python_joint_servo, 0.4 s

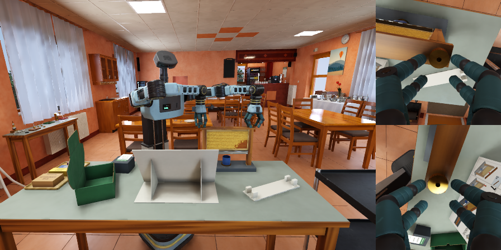R joints 104 13 -94 103 -77 86 -61, 378 31 306, 1 0 -100, 86 -51 1, 35, tips 18 -25 131, 19 26 131, -19 25 131, -19 -25 131. L joints 98 22 -98 40 -81 93 70, 630 250 305, -2 0 -100, 61 79 -1, 34, tips 19 26 131, 19 -25 131, -19 -25 131, -19 25 131. Torso joints 808. Base. Camera 1137 -830 590, -69 68 -24, 70 71 -2
right.servo_j([1.822, 0.235, -1.647, 1.798, -1.351, 1.498, -1.065])
right.gripper.move(0.035)
right.move_thumb(0.018, -0.025, 0.131)
right.move_index(0.019, 0.026, 0.131)
right.move_middle(-0.019, 0.025, 0.131)
right.move_ring(-0.019, -0.025, 0.131)
left.servo_j([1.712, 0.390, -1.708, 0.703, -1.422, 1.631, 1.220])
left.gripper.move(0.034)
left.move_thumb(0.019, 0.026, 0.131)
left.move_index(0.019, -0.025, 0.131)
left.move_middle(-0.019, -0.025, 0.131)
left.move_ring(-0.019, 0.025, 0.131)
torso.move(0.808)
base.move(0.000, 0.000, 0.000)

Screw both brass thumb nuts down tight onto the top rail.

right.servo_j([1.746, 0.224, -1.590, 1.714, -1.407, 1.565, -2.236])
right.move_index(0.019, 0.025, 0.131)
right.move_middle(-0.019, 0.026, 0.131)
left.servo_j([1.718, 0.429, -1.724, 0.704, -1.413, 1.613, 2.291])
left.move_middle(-0.019, -0.026, 0.131)
